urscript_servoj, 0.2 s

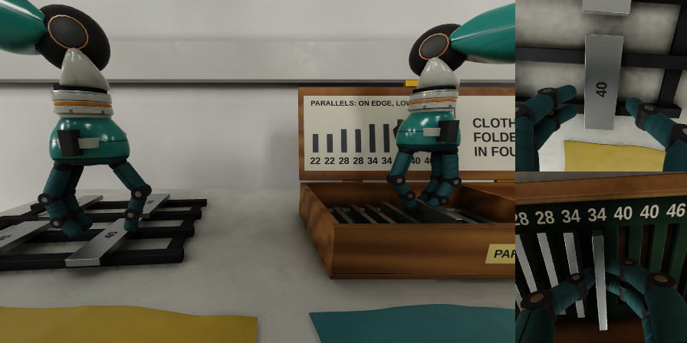R joints 92 66 -70 87 93 -89 131, 542 -274 59, -4 -1 -100, 0 -100 1, 3, tips 0 -11 145, 12 9 146, -12 9 146. L joints 107 70 -92 106 -83 73 -28, 483 220 49, 1 0 -100, 8 -100 0, 52, tips 0 35 145, 12 -34 146, -12 -34 146. Torso joints 442. Base. Head 0 12. Camera 198 0 185, 98 0 -21, 0 -100 0
servoj([1.6069, 1.1582, -1.2237, 1.5237, 1.6265, -1.5479, 2.2890]) # right
rq_move(248) # right
set_thumb([0.000, -0.011, 0.145]) # right
set_index([0.012, 0.009, 0.146]) # right
set_middle([-0.012, 0.009, 0.146]) # right
servoj([1.8614, 1.2230, -1.6079, 1.8568, -1.4422, 1.2817, -0.4907]) # left
rq_move(149) # left
set_thumb([0.000, 0.035, 0.145]) # left
set_index([0.012, -0.034, 0.146]) # left
set_middle([-0.012, -0.034, 0.146]) # left
set_torso([0.442])
set_base([0.000, 0.000, 0.0000])
set_head([-0.0005, 0.2111])

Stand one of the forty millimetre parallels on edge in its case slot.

servoj([1.5980, 1.1523, -1.2248, 1.5164, 1.6245, -1.5431, 2.2848]) # right
rq_move(255) # right
set_thumb([0.000, 0.019, 0.126]) # right
set_index([0.012, -0.015, 0.133]) # right
set_middle([-0.012, -0.016, 0.132]) # right
servoj([1.8406, 1.2143, -1.6136, 1.8554, -1.4615, 1.2631, -0.4845]) # left
rq_move(148) # left
set_thumb([0.000, 0.036, 0.145]) # left
set_index([0.012, -0.035, 0.146]) # left
set_head([0.0022, 0.2120])
